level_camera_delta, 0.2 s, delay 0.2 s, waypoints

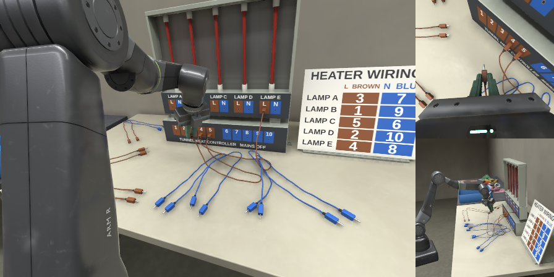R -90 306 657, -20 90 38, 88 0 47, 12. Base. Camera 430, -4 45 89, 100 9 0

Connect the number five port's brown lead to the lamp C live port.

R546458533501570500488
